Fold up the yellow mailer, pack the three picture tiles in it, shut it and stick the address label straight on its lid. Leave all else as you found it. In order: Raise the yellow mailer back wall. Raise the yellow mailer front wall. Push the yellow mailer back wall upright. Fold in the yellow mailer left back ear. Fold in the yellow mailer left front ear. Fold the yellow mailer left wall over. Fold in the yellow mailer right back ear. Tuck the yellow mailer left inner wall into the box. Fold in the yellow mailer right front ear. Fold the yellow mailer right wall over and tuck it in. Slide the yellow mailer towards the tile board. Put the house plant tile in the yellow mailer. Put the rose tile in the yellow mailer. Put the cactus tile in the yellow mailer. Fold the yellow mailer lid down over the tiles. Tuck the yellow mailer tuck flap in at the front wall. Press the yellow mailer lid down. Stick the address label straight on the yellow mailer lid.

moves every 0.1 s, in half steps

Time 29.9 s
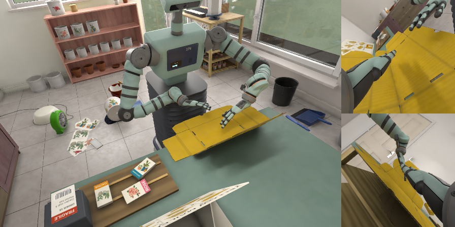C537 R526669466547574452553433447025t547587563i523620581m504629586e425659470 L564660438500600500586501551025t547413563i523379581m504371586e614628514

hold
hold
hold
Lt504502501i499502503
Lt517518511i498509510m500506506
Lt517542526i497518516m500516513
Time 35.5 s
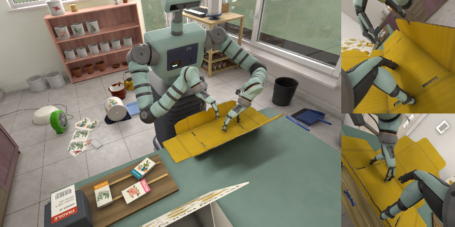C537 R533647444506600495564492424081t513488602i518589604m504590605e458651453 L560667440498600498583503556081t513509603i518410604m503409605e612634516

R463470473507500488500t500501501 L501516498m503506502
R454478451511502483500 L500516494503504497500t498496501
R448486440515504478500 L501516492
R445494435516504474500 L503516491503504497500
R446498433515502471500 L506516489503504497500
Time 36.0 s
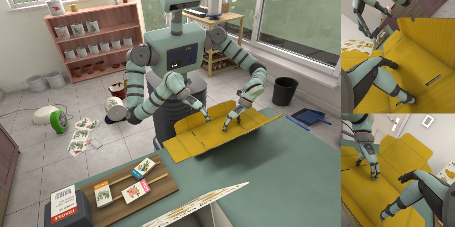C537 R520643430527596507561489421081t513489603i518589604m504590605e440651453 L560667438498600498584503553081t514509603i518411604m507412605e612634515

R447504431515502471500e439520539 L506516489503504497500t496495500m498504501
R450510428515504471500 L506518489t496496500m497504501
R459518425516504469500 L507516494t496495500m496503501
R470528421515504471500 L505516498t495495501
R477534417515504471500e510514519 Lm497504502
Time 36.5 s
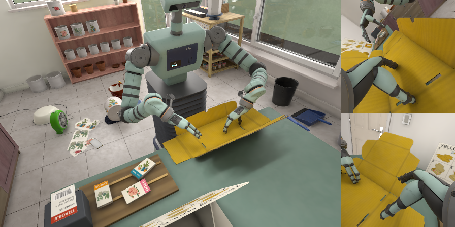C537 R509647412550585518556485418081t513489603i518589604m504590605e429656462 L561667436498600498585502552081t514509603i518410604m507411605e611633513

R482536417515504471500e521512508 Lt495496501m497504502
R484538417514504473500e525504496 L504516500503500497500m496504502
R484538415514504473500e529498485
R491528439509502480500 Lt496496500m495504502
R498512476505502491500
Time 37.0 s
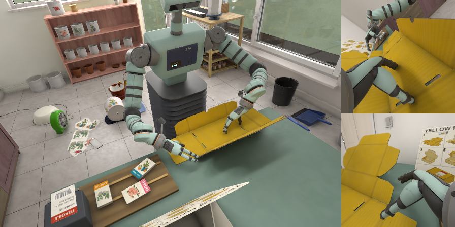C537 R505656391570566527549483415081t513489603i518589604m504590605e435656461 L561667436498600498585502552081t512508603i518410604m505411605e611633513

Lm495503502
R504500501499500502500 Lm495504502
R502500501
hold
Lt499497501
hold
R503500499
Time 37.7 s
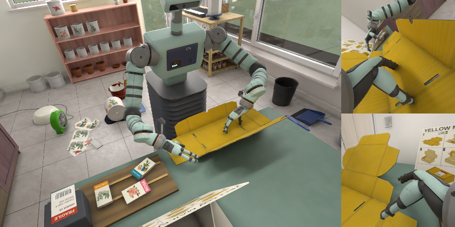C537 R505656390570566527549483415081t513489603i518589604m504590605e435656461 L561667436498600498585503552081t511508603i518410604m504410605e611633513

Lt500497500
R503500499
hold
Lt501497501
Lm496505501
hold
Lt502497501
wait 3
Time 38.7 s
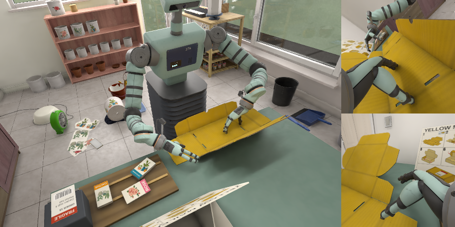C537 R505656390570566527549483415081t513489603i518589604m504590605e435656461 L561667436498600498586502551081t512508603i518410604m504410605e611633513

Lt503497501
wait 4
Lt504497501
hold
Lm496504502
hold
hold
L504518500503498497500t504498500
Lm496504502
hold
hold
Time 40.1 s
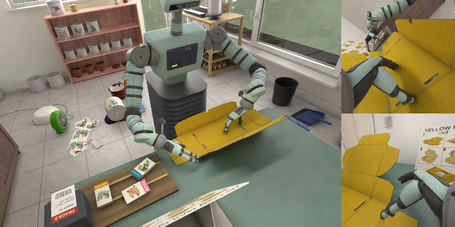C537 R505656390570566527549483415081t513489603i518589604m504590605e435656461 L561667436498600498586503551081t514508603i518410604m503410605e611633513

hold
Lt503498501
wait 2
L504518501
hold
Lm496503501
Lt502497500
R513506483501500498500
R534520455504500495500
R546528438505498493500
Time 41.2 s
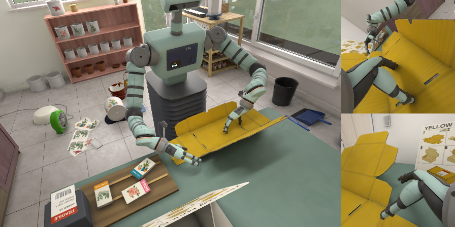C537 R509658386572564528549483414081t513489603i518589604m504590605e439655457 L561667436498600498586502551081t513508603i518410604m503410605e611633513

R548528434505500493500 Lt503498501
R547524449505500493500 Lm497504502
R545520470507496494500
R539512499510494495500
R529504530514492497500
